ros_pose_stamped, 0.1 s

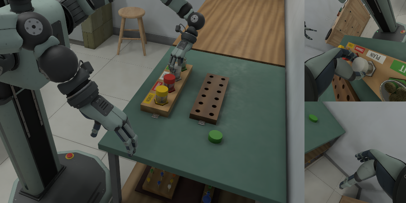R 492 -264 231, 0 0 -100, 100 0 0, 81, tips 13 -10 103, 18 89 104, 3 90 105, -11 90 102. L 468 338 85, 0 0 -100, 32 95 0, 39, tips 12 -13 105, 21 -65 105, 5 -64 105, -8 -36 47. Base. Camera 713 -635 667, -27 75 -61, 93 36 3
right_pose: {position: {x: 0.4924, y: -0.2644, z: 0.2311}, orientation: {x: -0.707, y: -0.707, z: 0.001, w: 0.001}}
right_gripper: {position: 0.0806}
right_thumb: {thumb_x: 0.0125, thumb_y: -0.0103, thumb_z: 0.1033}
right_index: {index_x: 0.0178, index_y: 0.0890, index_z: 0.1043}
right_middle: {middle_x: 0.0033, middle_y: 0.0896, middle_z: 0.1053}
right_ring: {ring_x: -0.0105, ring_y: 0.0899, ring_z: 0.1022}
left_pose: {position: {x: 0.4678, y: 0.3381, z: 0.0845}, orientation: {x: 0.160, y: 0.987, z: 0.002, w: 0.001}}
left_gripper: {position: 0.0389}
left_thumb: {thumb_x: 0.0122, thumb_y: -0.0130, thumb_z: 0.1045}
left_index: {index_x: 0.0211, index_y: -0.0650, index_z: 0.1052}
left_middle: {middle_x: 0.0052, middle_y: -0.0642, middle_z: 0.1048}
left_ring: {ring_x: -0.0084, ring_y: -0.0355, ring_z: 0.0468}
base: {forward: 0.0000, left: 0.0000, turn_left: 0.000}

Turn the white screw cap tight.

right_pose: {position: {x: 0.4922, y: -0.2644, z: 0.2311}, orientation: {x: -0.707, y: -0.707, z: 0.000, w: 0.001}}
left_pose: {position: {x: 0.4660, y: 0.3386, z: 0.0821}, orientation: {x: 0.381, y: 0.925, z: 0.002, w: -0.001}}
left_gripper: {position: 0.0241}
left_thumb: {thumb_x: 0.0157, thumb_y: -0.0467, thumb_z: 0.0935}
left_index: {index_x: 0.0182, index_y: -0.0469, index_z: 0.1013}
left_middle: {middle_x: 0.0051, middle_y: -0.0477, middle_z: 0.0998}
left_ring: {ring_x: -0.0084, ring_y: -0.0352, ring_z: 0.0475}
base: {forward: 0.0000, left: 0.0002, turn_left: 0.000}
